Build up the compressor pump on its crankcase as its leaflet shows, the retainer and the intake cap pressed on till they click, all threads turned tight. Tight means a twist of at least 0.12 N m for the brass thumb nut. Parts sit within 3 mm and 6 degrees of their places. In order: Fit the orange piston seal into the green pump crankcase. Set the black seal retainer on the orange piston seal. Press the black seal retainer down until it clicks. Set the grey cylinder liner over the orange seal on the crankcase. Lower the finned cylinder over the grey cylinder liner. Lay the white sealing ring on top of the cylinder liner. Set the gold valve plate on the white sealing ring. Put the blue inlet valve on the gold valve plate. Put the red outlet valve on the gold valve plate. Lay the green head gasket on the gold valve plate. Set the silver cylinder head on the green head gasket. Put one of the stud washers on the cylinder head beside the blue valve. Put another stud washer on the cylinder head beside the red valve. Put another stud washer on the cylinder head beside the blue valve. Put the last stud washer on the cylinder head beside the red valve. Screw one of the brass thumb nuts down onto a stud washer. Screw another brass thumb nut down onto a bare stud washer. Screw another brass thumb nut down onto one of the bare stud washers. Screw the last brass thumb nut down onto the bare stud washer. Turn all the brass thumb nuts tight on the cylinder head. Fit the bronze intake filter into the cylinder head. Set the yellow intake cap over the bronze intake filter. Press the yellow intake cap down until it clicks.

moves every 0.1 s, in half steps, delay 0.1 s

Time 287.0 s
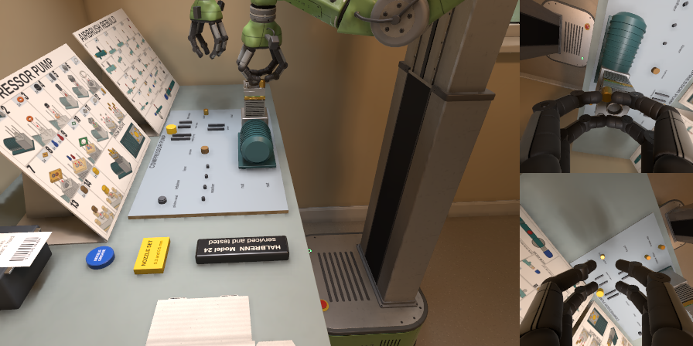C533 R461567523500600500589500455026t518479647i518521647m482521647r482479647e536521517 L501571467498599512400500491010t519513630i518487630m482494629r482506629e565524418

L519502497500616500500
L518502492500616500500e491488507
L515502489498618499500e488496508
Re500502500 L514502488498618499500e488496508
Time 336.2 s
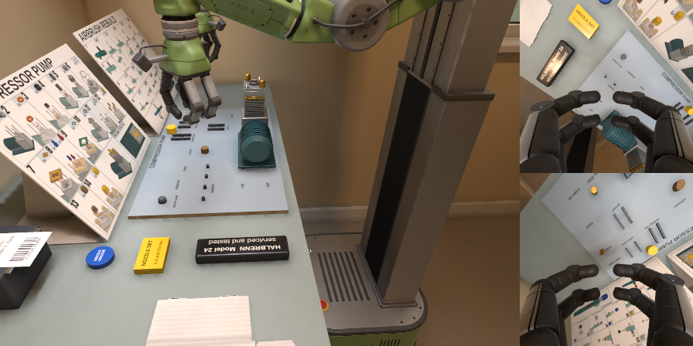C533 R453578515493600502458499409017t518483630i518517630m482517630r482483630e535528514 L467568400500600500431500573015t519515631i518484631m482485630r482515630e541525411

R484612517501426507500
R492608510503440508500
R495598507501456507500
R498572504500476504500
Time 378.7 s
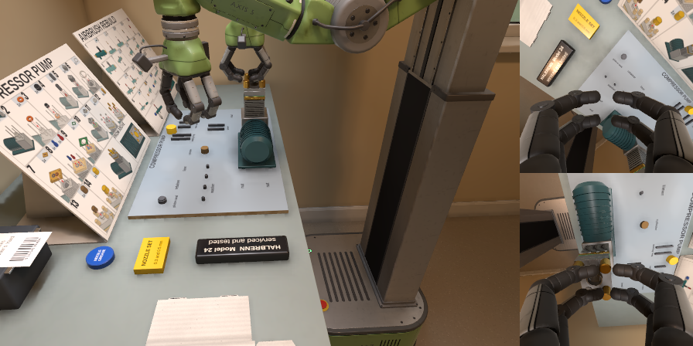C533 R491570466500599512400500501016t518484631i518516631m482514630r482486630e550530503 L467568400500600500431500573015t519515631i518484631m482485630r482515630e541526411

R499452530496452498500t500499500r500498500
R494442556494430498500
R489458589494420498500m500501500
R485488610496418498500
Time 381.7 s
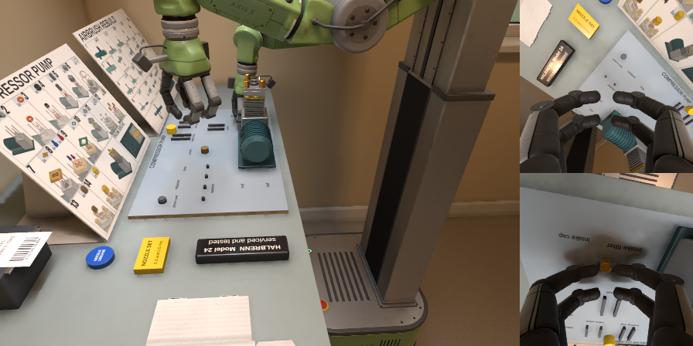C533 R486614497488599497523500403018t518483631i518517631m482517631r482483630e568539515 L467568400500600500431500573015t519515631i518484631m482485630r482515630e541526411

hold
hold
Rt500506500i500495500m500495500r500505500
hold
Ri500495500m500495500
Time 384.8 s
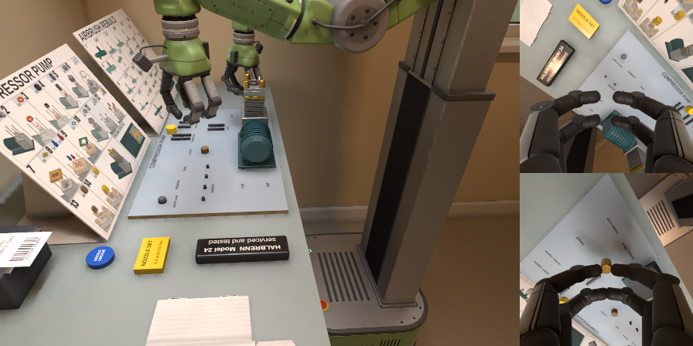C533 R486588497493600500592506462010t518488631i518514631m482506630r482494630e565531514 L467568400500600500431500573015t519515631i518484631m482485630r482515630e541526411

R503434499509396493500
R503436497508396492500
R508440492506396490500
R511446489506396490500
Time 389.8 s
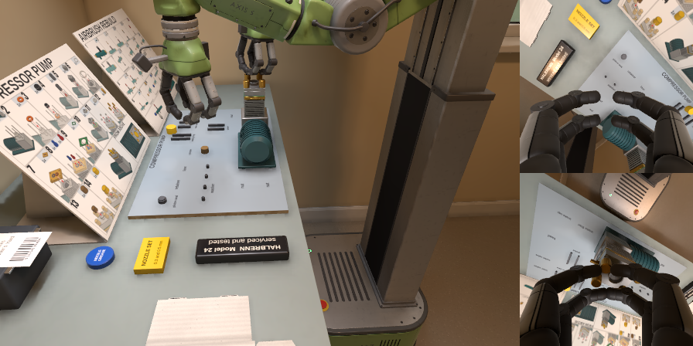C533 R495569474488599496534500406010t518487631i518513631m482506630r482494630e563539513 L467568400500600500431500573015t519515631i518484631m482485630r482515630e541526411

R501500518500620500500e500486500 Le500498500
R506500518500620500500
R508500516499620502500
R511500515499620502500
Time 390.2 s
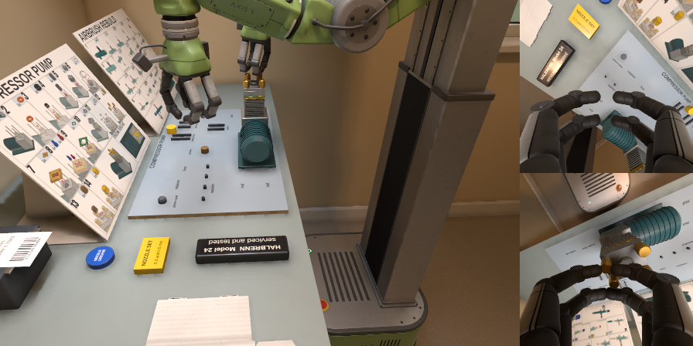C533 R496569478489599506450500413010t518487631i518513631m482506630r482494630e562538513 L467568400500600500431500573015t519515631i518484631m482485630r482515630e541526411

R514500512500620500500
R518500510500620500500
R519500506500620500500
R518500503500612500500
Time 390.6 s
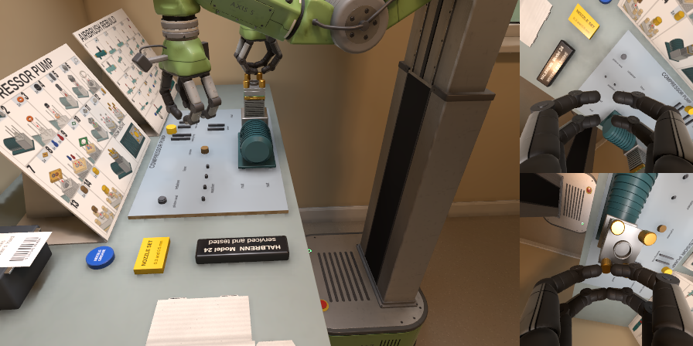C533 R499569480498599512402500482010t518487631i518513631m482506630r482494630e562532512 L467568400500600500431500573015t519515631i518484631m482485630r482515630e541526411

R513500501500572500500
R508500501499528502500
R504500502
hold
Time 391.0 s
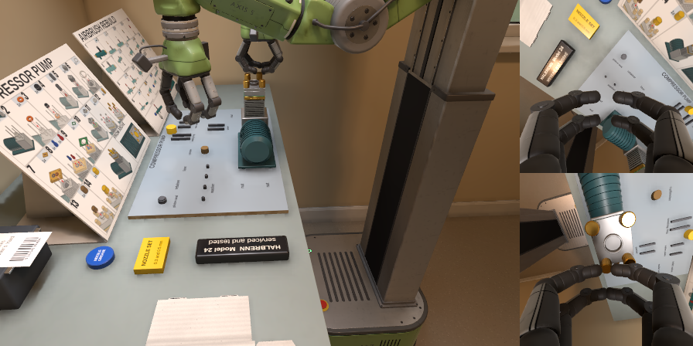C533 R500570480501599512401500514010t518488631i518513631m482506630r482494630e562530512 L467568400500600500431500573015t519515631i518484631m482485630r482515630e541526411

Rt500504498i500493496m500495497r500506497
R502498501t500501499i500498499m500498499r500502499
R502496501500498500500t500499500i500501500m500501500r500499500
R501494503500496500500t500498500m500501500e500486500
R499494502500486500500t500497500i500502500m500502500r500498500e502482501
R494496500500450500500t500497500i500504500m500507500r500493500
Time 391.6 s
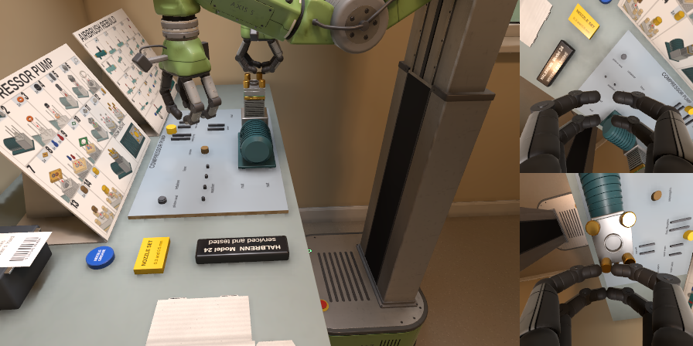C533 R500569480501599512401500512012t518486631i518514631m482507631r482493630e562528513 L467568400500600500431500573015t519515631i518484631m482485630r482515630e541526411

R490498498500410500500t500499500i500502500m500507500e508488506
R486498496500388500500i500499500e510488506
R488500493500384500500i500498500r500497500e512492507
R489500489500386500500e512494507
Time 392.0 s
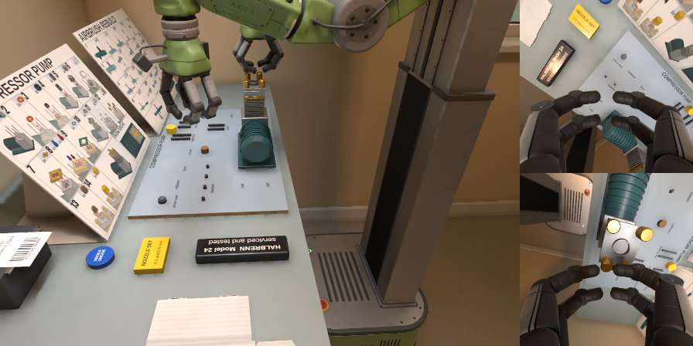C533 R497569479494599511413500450015t518485631i518516631m482514631r482486630e564526514 L467568400500600500431500573015t519515631i518484631m482485630r482515630e541526411

R490498487499386502500
R495498487500386500500
R497498486500384500500
R502500486500384500500
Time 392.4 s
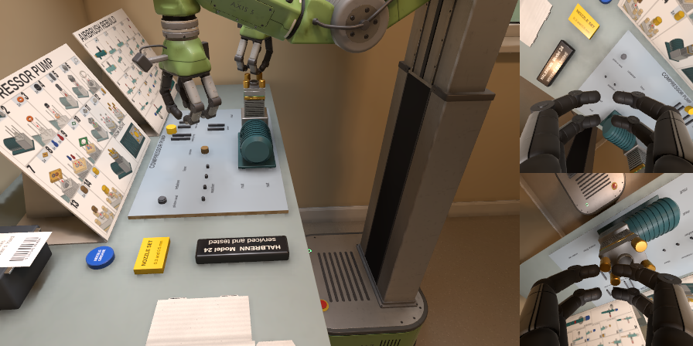C533 R495568476488599503478500402014t518485631i518515631m482514631r482485630e566524515 L467568400500600500431500573015t519515631i518484631m482485630r482515630e541526411

R504500484500384500500
R508498486500386500500
R510498487500386500500
R513500490500384500500
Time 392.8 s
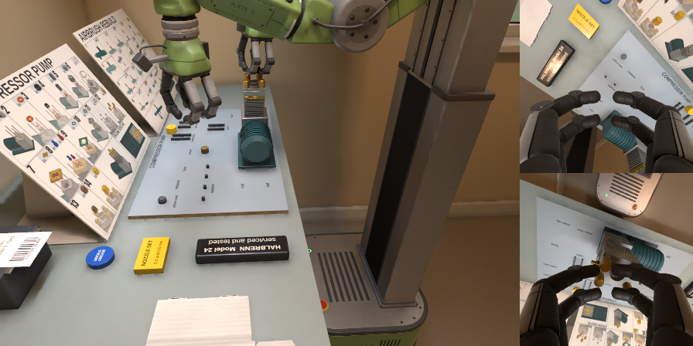C533 R496569473490599493558500418014t518485631i518515631m482514631r482485630e567522516 L467568400500600500431500573015t519515631i518484631m482485630r482515630e541526411

R516500492500384500500
R518500494500384500500
R519498497500386500500e493494495
R519498501500384500500e490502494
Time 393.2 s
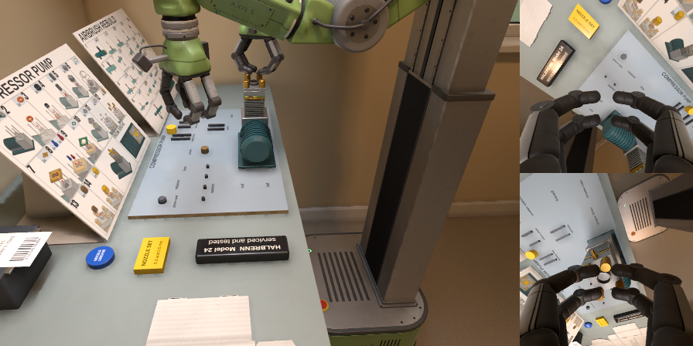C533 R499569471498599488599500488014t518485631i518515631m482514631r482485630e567519515 L467568400500600500431500573015t519515631i518484631m482485630r482515630e541526411

R517498505500384500500e490496494
R516498509500384500500e488496493
R515500511500384500500e488494493
R512500514500384500500e488494493
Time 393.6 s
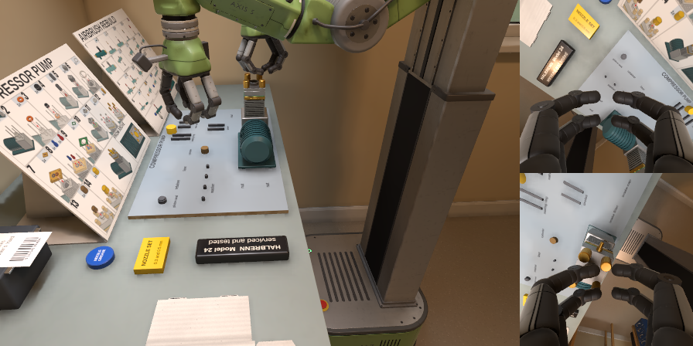C533 R503569472508599491576500565014t518485631i518515631m482514631r482485630e565519514 L467568400500600500431500573015t519515631i518484631m482485630r482515630e541526411

R509498515500384500500e490494494
R506500516500384500500e492492494
R504500517500384500500e493492495
R499500517500384500500e495498496
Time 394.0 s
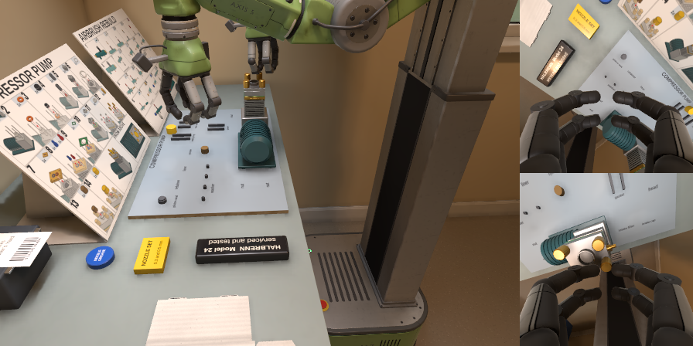C533 R504569475512599499503500600014t518485631i518515631m482514631r482485630e563517513 L467568400500600500431500573015t519515631i518484631m482485630r482515630e541526411

R498500516500384500500e496496498
R494502515500384500500e498494499
R493504512500392500500e502498501
R495504507502430501500e502500501
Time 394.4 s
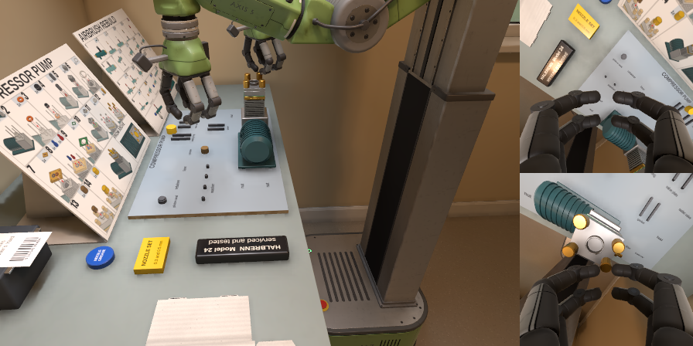C533 R503569479508599508428500569014t518485631i518515631m482514631r482485630e563517513 L467568400500600500431500573015t519515631i518484631m482485630r482515630e541526411

R499500502502472501500
R502500501500496500500
hold
hold
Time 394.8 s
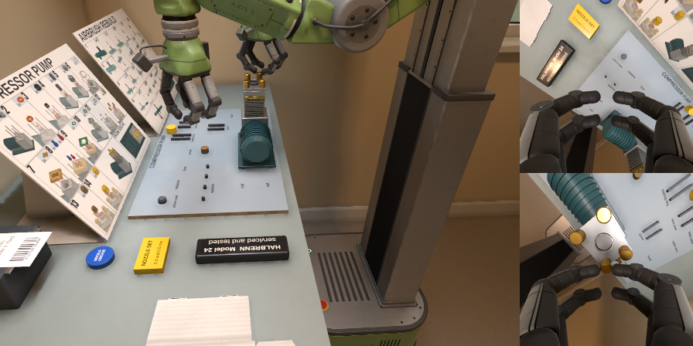C533 R502570479506599511415500553014t518485631i518515631m482514631r482485630e563517513 L467568400500600500431500573015t519515631i518484631m482485630r482515630e541526411

R502498501500502500500t500503500i500497500m500497500r500503500
R502498501500504500500t500506500i500495500m500495500r500505500
R504498502500506500500i500495500m500495500
R504500500500510500500t501500500i500500499m500495500r500505500
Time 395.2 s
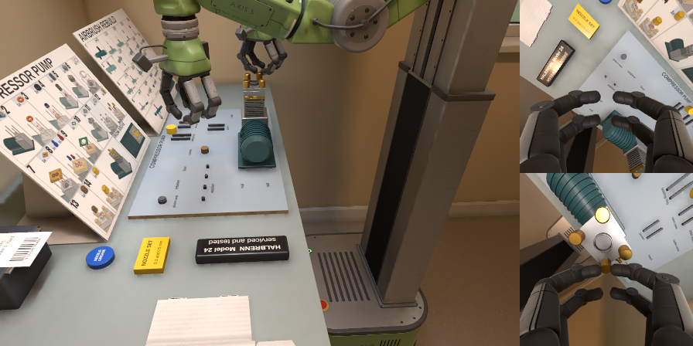C533 R502569479507599510416500555010t518487632i518513632m482511631r482489631e563516513 L467568400500600500431500573015t519515631i518484631m482485630r482515630e541526411

R504502500500516500500t500499499i500500499m500495500r500505500
R504502500500524500500m500495500r500505500 L502498501
R505500498500542500500t500501499i500498499m500499499r500500499
R509500495500560500500t500503499i500495498m500497498r500502498
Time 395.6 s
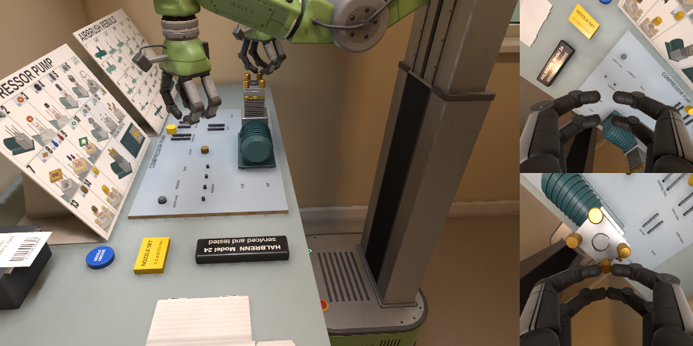C533 R503570479509599509428500570011t518487631i518513631m482507631r482493631e563518513 L467568400500600500431500573015t519515631i518484631m482485630r482515630e541526411

R508498490500584500500t500504498i500494497m500496496r500504497
R508500486500604500500t500505498i500494497m500495497e498516499
R506500485500614500500t500505497i500492496m500495497r500505497e500514500
R502500484500616500500t500506497m500494497r500506497e502518501 Le498500499
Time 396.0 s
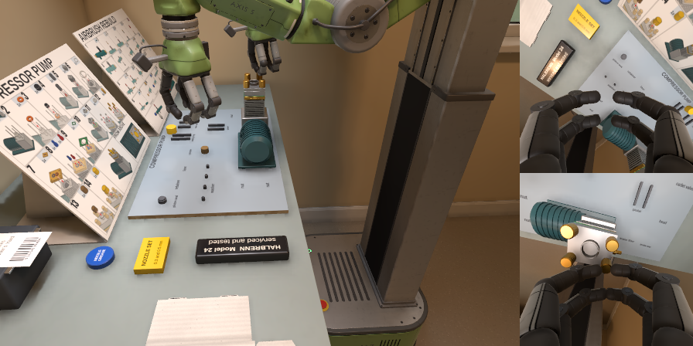C533 R504569476512599501490500599010t518487631i518513631m482506629r482493629e563521513 L467568400500600500431500573015t519515631i518484631m482485630r482515630e541526411

R500500485500616500500i500491496
R495500485500618500500
R493500486500618500500
R492500488500616500500
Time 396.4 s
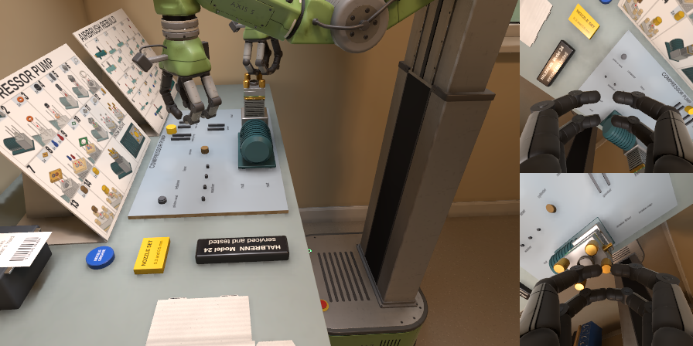C533 R503569472509599492567500574010t518488631i518513631m482506630r482494629e563527513 L467568400500600500431500573015t519515631i518484631m482485630r482515630e541526411

R489500491500616500500
R487500495500616500500
R486500496500616500500
R485502500500616500500
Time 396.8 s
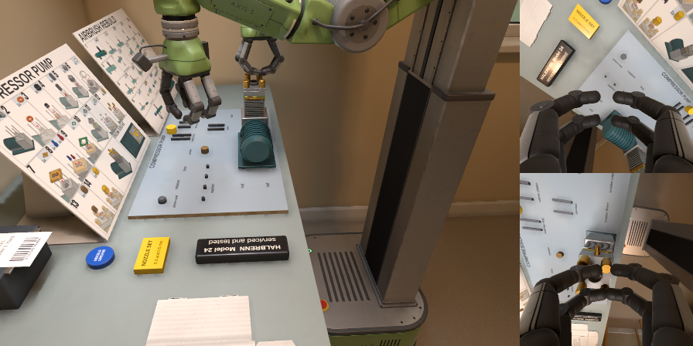C533 R500569471500599488600500500010t518487631i518513631m482506630r482494629e563535513 L467568400500600500431500573015t519515631i518484631m482485630r482515630e541526411

R485502505500618500500e502516501
R486500507500616500500
R489500511500616500500
R491500511500616500500
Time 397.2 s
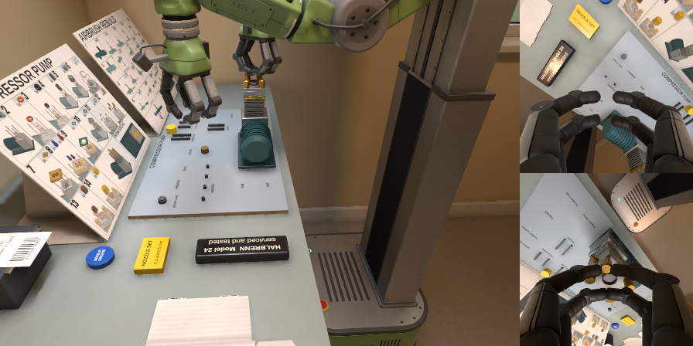C533 R496569473491599492567500425010t518487631i518513631m482506630r482494629e563538513 L467568400500600500431500573015t519515631i518484631m482485630r482515630e541526411

R494502515500618500500
R498502516500618500500e496500498
R500502515502618501500e500484500
R504502517502616501500e502474501
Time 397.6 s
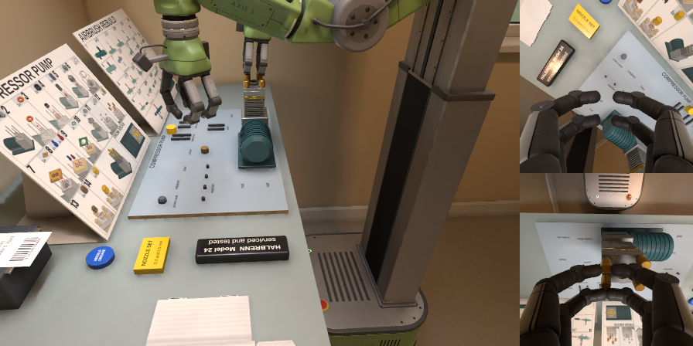C533 R495570476488599501488500401010t518487631i518513631m482506630r482494629e563538513 L467568400500600500431500573015t519515631i518484631m482485630r482515630e541525411

R506502516500616500500e502472501
R511502515500616500500e502470501
R514500512500616500500e500466500
R516500509500616500500e500466500
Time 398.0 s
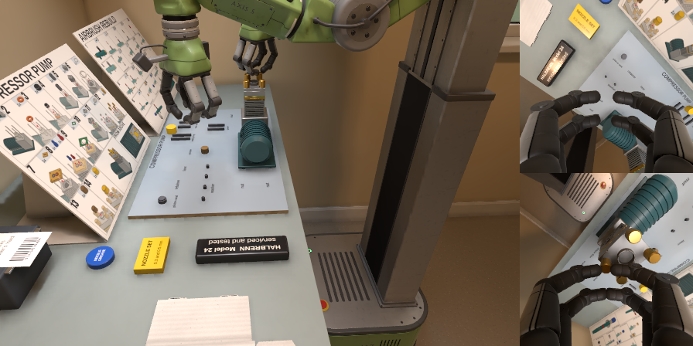C533 R497570479493599510418500442010t518487631i518513631m482506630r482494629e563532513 L467568400500600500431500573015t519515631i518484631m482485630r482515630e541525411

R517502507500616500500e498470499
R518502503502610501500e496482498
R513500501502570501500
R506500500500528500500
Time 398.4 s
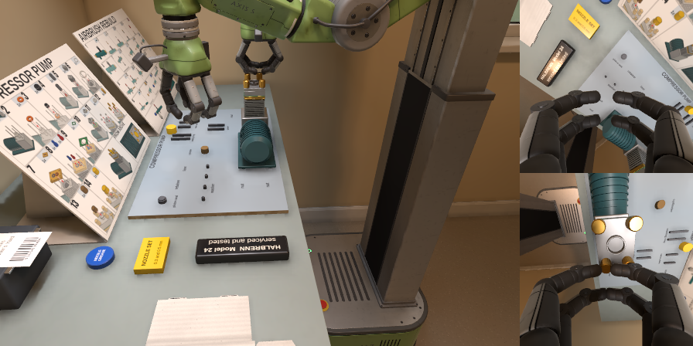C533 R500570480501599512400500510010t518487631i518513631m482506630r482494629e562527513 L467568400500600500431500573015t519515631i518484631m482485630r482515630e541525411

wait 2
Rt500505497i500493496m500495497r500505497
R502498501500498500500t500502499i500497499m500498499r500502499
R499496502500494500500t500499500i500501500m500501500r500499500
R499494502500486500500t500498500
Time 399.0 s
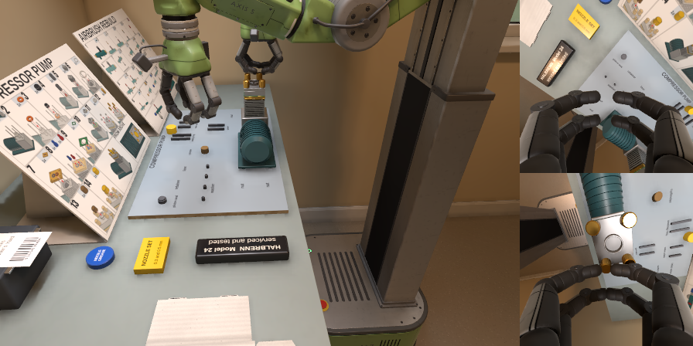C533 R500570480502599512401500511010t518487631i518513631m482506630r482493630e562527513 L467568400500600500431500573015t519515631i518484631m482485630r482515630e541525411

R494494500502450501500t500497500i500503500m500502500r500498500
R490498498500410500500t500497500i500504500m500505500r500495500
R488500497500388500500t500499500i500502500m500507501r500494501
R487500495500384500500t500501500i500499500
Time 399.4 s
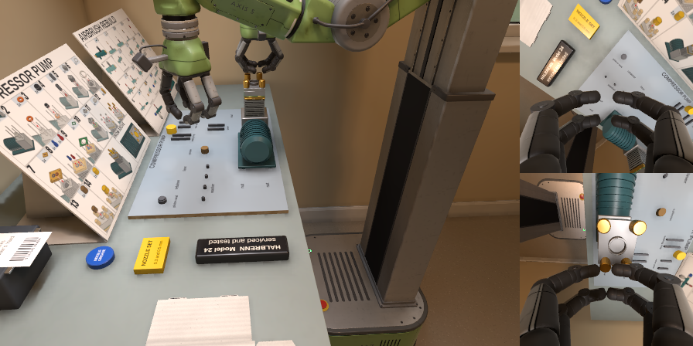C533 R498569480496599512406501467016t518484631i518516631m482509630r482490630e563527513 L467568400500600500431500573015t519515631i518484631m482485630r482515630e541525411

R489498489500386500500i500499500r500497501e512490507
R492498488500386500500m500502500r500498500e514488508
R495498485500386500500e512490507
R497500486498386499500e510490506
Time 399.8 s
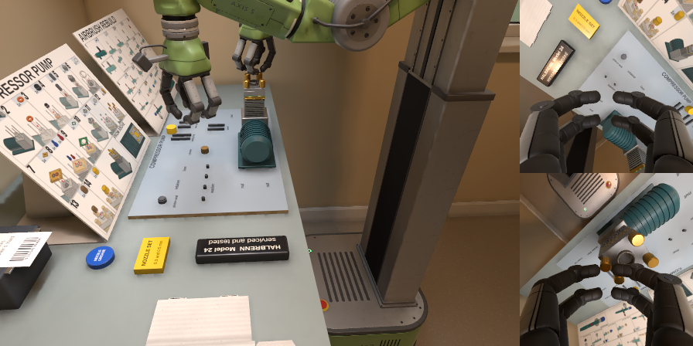C533 R495569477489599505461501408014t518485631i518515631m482514631r482486631e566525515 L467568400500600500431500573015t519515631i518484631m482485630r482515630e541525411

R502500486498386499500
R504498484499384502500
R508498486499384502500
R510500487500384500500
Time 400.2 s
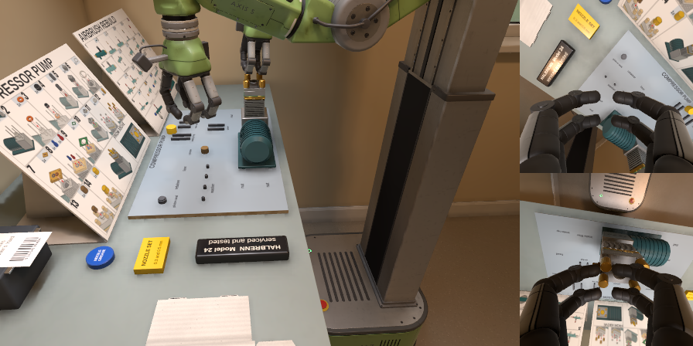C533 R495569474489599495542500409014t518485631i518515631m482515631r482485630e567522516 L467568400500600500431500573015t519515631i518484631m482485630r482515630e541525411

R513500490500386500500
R516500492500386500500
R518498494500384500500e495492496
R519498497500384500500e492498494
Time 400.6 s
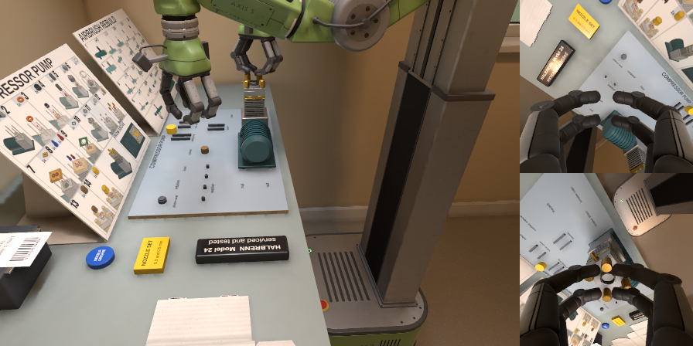C533 R498569471496599488595500469014t518485631i518515631m482515631r482485630e567520515 L467568400500600500431500573015t519515631i518484631m482485630r482515630e541525411

R517498501500384500500e490498494
R517500505500384500500e490494494
R516500509500384500500e490492494
R515500511500386500500e490494494
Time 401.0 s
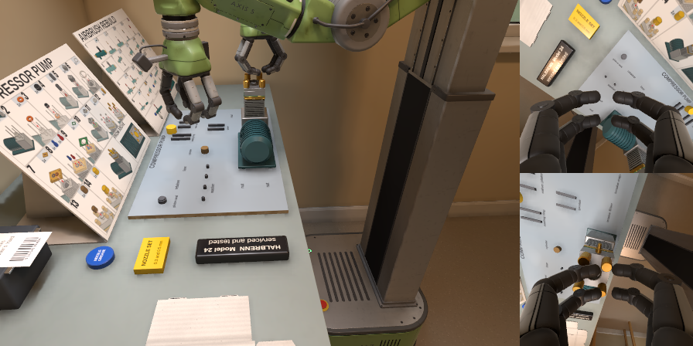C533 R502569471506599489587500550014t518485631i518515631m482515631r482485630e565519514 L467568400500600500431500573015t519515631i518484631m482485630r482515630e541525411

R512498512500386500500e490498494
R509498515500384500500e492494494
R506498518500384500500e492496494
R504500517500384500500e493498495
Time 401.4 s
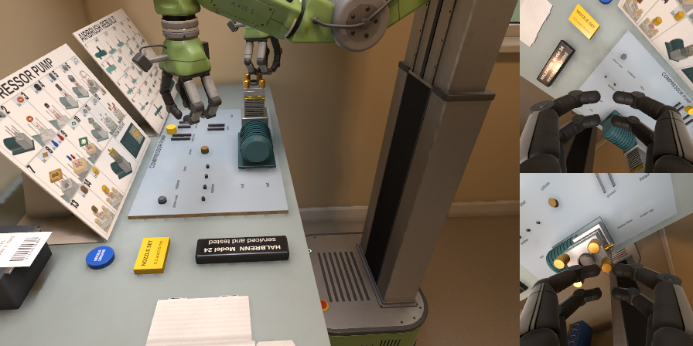C533 R504569474512599497522500598014t518485631i518515631m482515631r482485630e563518513 L467568400500600500431500573015t519515631i518484631m482485630r482515630e541525411

R500500515500384500500e494494498
R498500516500384500500e498492499
R494502515500384500500e500492500
R493506512500392500500e502498501
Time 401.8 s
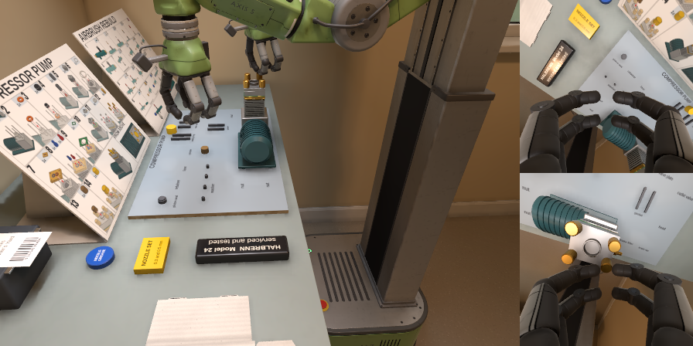C533 R503569478510599507443500582014t518485631i518515631m482515631r482485630e563517513 L467568400500600500431500573015t519515631i518484631m482485630r482515630e541525411

R495504507500430500500e502496501
hold
hold
hold
